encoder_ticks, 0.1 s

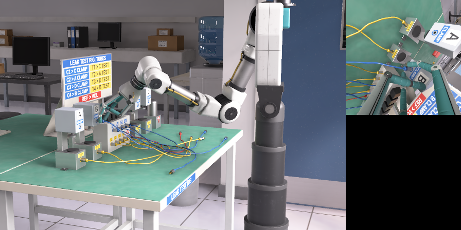R joints 21 5 -38 106 -14 -89 45, 644 -78 158, 66 -10 -74, 73 -12 67, 49, tips 0 53 154, 18 9 199, -17 10 200. Torso joints 467. Base. Camera -22 1854 562, 20 -96 -18, -98 -20 0
2284,2106,1614,3250,1891,1030,2560,49,0,53,154,18,9,199,-17,10,200,467,0,0,2048

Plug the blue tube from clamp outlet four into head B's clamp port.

2284,2106,1614,3250,1890,1030,2559,36,0,53,154,10,5,198,-8,5,198,467,0,0,2048
